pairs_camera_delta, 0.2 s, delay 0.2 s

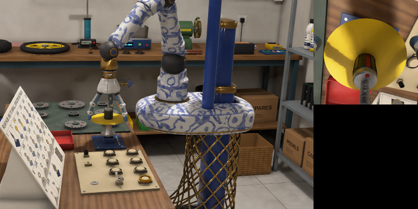R -189 38 1880, -4 96 29, -3 29 -96, 142, tips 0 -80 147, 69 40 147, -69 40 147. Base. Camera 689, 4 -96 -28

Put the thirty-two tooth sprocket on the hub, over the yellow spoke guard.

position x=+2 y=-67 z=-18 rotation rx=-0.1 ry=-0.8 rz=-0.1 grip=-19 thumb thumb_x=+0 thumb_y=+6 thumb_z=+1 index index_x=-7 index_y=-4 index_z=+2 middle middle_x=+7 middle_y=-5 middle_z=+2 | base forward=+0 left=+0 turn_left=+0.0
